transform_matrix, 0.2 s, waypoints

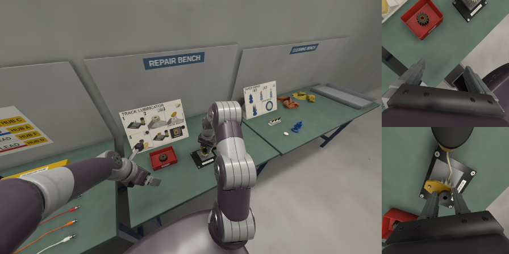R 450 -327 79, 0 0 -100, -80 -60 0, 36. L 327 26 225, 19 -34 -92, -80 -59 6, 94. Base. Camera 18 -34 741, 68 -30 -67, -40 -92 0
right matrix: 0.605 -0.796 0.001 0.450 -0.796 -0.605 0.002 -0.327 -0.001 -0.002 -1.000 0.079; gripper: 0.036
left matrix: 0.566 -0.802 0.190 0.327 -0.726 -0.595 -0.345 0.026 0.390 0.057 -0.919 0.225; gripper: 0.094
base: 0.000 0.000 0.000

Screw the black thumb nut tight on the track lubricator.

right matrix: 0.764 -0.645 0.000 0.451 -0.645 -0.764 0.000 -0.327 0.000 0.000 -1.000 0.079; gripper: 0.000
left matrix: 0.566 -0.802 0.191 0.327 -0.726 -0.595 -0.345 0.026 0.390 0.057 -0.919 0.225
